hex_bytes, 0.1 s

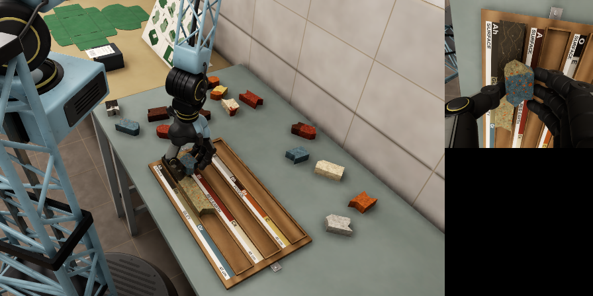R -68 800 782, 0 100 0, 81 0 59, 39, tips 0 -31 175, 30 30 178, 0 32 178, -30 26 177. Base. Camera 889, 3 69 73, 100 -4 0

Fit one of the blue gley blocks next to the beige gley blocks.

6B37C27FB801803830D78800800800800800800800800800800800800800800800
